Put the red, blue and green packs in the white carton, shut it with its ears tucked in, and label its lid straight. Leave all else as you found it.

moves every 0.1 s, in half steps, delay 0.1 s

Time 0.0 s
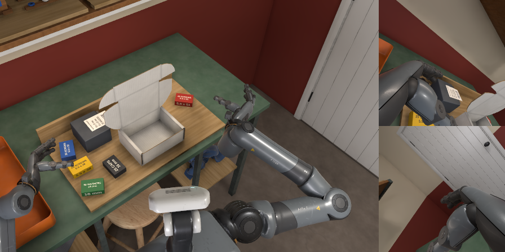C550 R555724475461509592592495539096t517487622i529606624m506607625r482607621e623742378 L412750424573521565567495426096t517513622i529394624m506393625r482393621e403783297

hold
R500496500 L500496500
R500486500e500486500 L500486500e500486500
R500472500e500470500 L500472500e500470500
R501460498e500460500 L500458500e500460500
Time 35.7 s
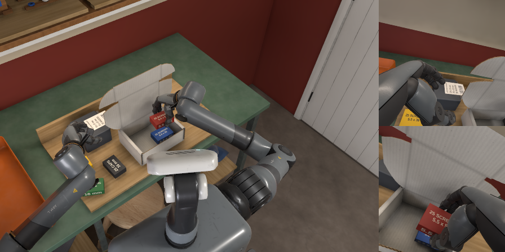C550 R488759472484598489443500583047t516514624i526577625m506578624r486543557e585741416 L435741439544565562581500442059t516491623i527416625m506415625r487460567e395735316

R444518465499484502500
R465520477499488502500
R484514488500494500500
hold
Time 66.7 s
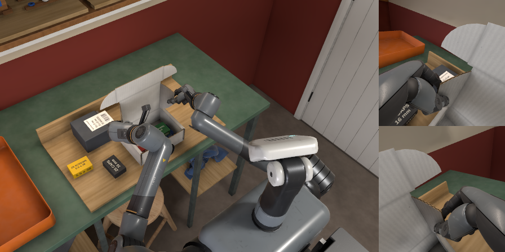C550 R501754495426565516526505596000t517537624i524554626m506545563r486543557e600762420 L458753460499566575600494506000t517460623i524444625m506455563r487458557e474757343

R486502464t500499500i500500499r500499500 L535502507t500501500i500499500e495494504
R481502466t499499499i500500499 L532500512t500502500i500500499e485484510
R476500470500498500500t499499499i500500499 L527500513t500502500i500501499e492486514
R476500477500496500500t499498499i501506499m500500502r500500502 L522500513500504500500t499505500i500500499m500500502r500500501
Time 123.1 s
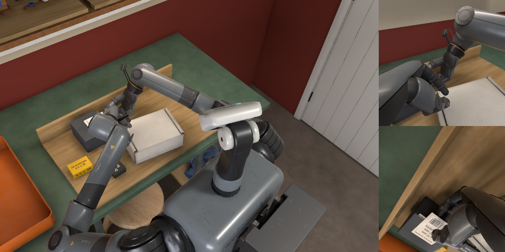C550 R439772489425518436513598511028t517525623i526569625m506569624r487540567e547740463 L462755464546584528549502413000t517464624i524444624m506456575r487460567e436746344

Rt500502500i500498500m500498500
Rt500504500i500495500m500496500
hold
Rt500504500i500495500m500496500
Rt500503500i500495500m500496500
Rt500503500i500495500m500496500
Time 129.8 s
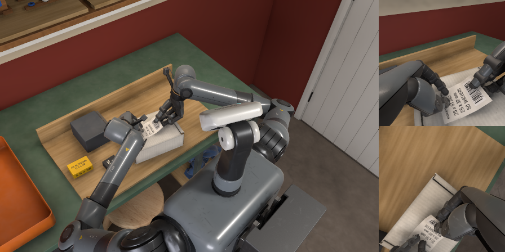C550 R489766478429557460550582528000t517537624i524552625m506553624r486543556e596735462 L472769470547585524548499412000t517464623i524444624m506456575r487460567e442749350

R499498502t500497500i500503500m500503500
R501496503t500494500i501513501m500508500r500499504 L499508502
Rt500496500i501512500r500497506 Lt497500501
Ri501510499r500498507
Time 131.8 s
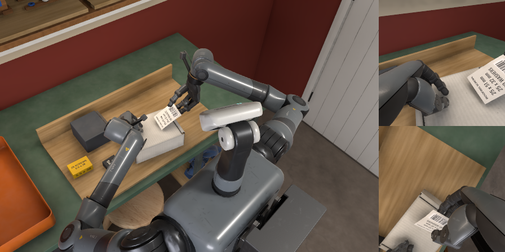C550 R504754486429557460550582528031t517523623i526570625m506572625r487540566e606727460 L472769470546585524548499412000t516463623i524444624m506456575r487460567e442749350

hold
Rm500498500 Lt500504501
R501502503
hold
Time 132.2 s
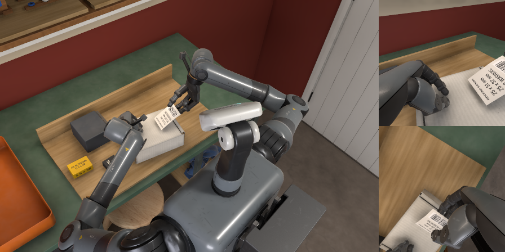C550 R504754486429557460550582528030t517523624i526570625m506570625r487540566e606727460 L472769470546585524548499412000t517463623i524444624m506456575r487460567e442749350

hold
hold
L503508499
R498500499m500501500 Lt499504501
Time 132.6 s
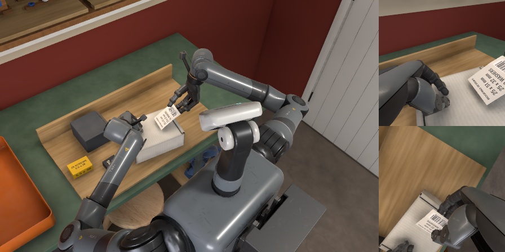C550 R504754487429557460550582528030t517523624i526570625m506569625r487540566e606727460 L472769470546585524548499412000t517463623i524444624m506456575r487460567e442749350

R484500491 L500496500
R467500481 L497482498
R451500474 L490468494t499502501
R445502468500498500500 L484466491t500498500
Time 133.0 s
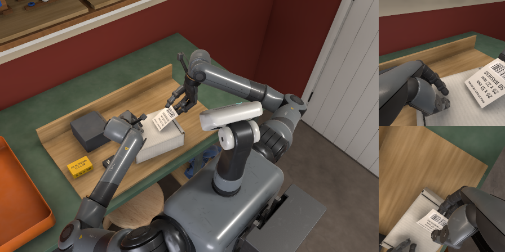C550 R499754484429557460550582528030t517523624i526570625m506570625r487540566e601728463 L471766469546585524548498412000t516466624i524444624m506456575r487460567e440748350

R449504468 L488478493
R458506473 L497492498498500499500t501497499
R471510483 L508500502497500498500
R484514491 L514502504492500498500
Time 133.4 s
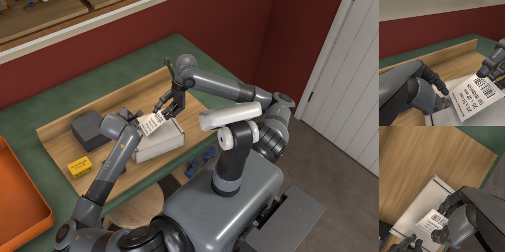C550 R488755477429558459550582529030t517523624i526570625m506570625r487540566e594731465 L469762468547585523548498413000t517464624i524444624m506456575r487460567e439747350

R497520498 L513508505
R506524501 L510516506
R510526503 L509520505
R509524505 L508520502
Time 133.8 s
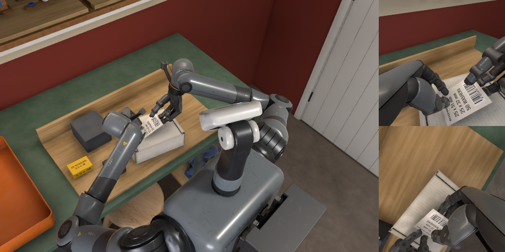C550 R488760477429557459550582528030t517523624i526570625m506570625r487540566e595732464 L472765469547586521548494413000t517463624i524444624m506456575r487460567e441747352

R505516503 L506518501
R502506501 L503514502
L500508500
hold
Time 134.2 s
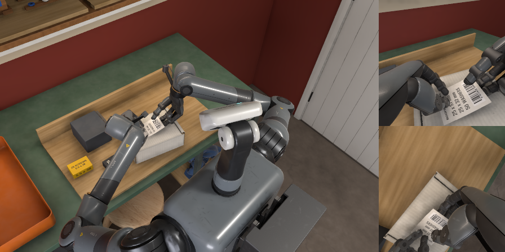C550 R489763478429557459550582528030t517523624i526570625m506570625r487540566e596733463 L473768470548586521548494413000t517463624i524444624m506456575r487460567e442748352

hold
L500500500
hold
hold
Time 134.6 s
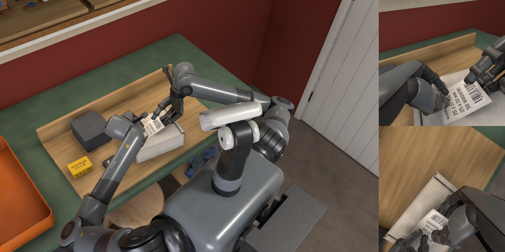C550 R489763478429557459550582528030t517523624i526570625m506570625r487540566e596733463 L473769470548586521548494413000t517463624i524444624m506456575r487460567e442748352

hold
R501498498
hold
Lt499500500
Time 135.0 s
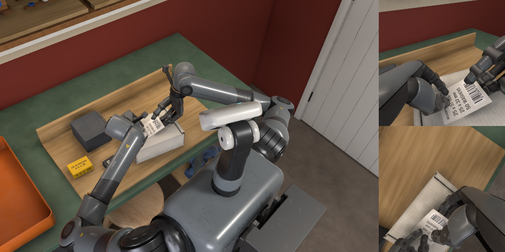C550 R489762478429557459550582528030t517523624i526570625m506570625r487540566e596733463 L473769470548585521548494413000t517463624i524444624m506456575r487460567e442748352

hold
hold
L500502500
L500506500
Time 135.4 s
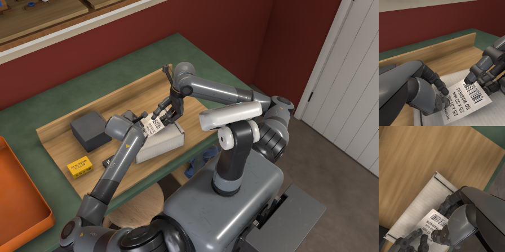C550 R489763477429557459550582528030t517523624i526570625m506570625r487540566e596733463 L473769470548585521548494413000t517463624i524444624m506456575r487460567e442748352

L501508498
L501508498
L500510500
hold
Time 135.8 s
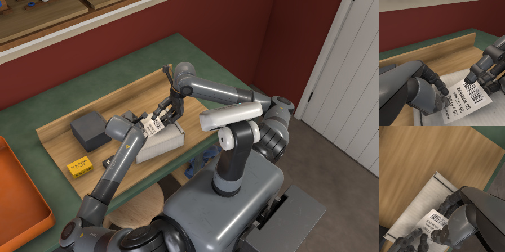C550 R489762477429557459550582529030t517523624i526570625m506570625r487540566e596733463 L473769470548585521548495413000t517463623i524444624m506456575r487460567e442749351

Lt499501500
L500512500
hold
Lt498502500
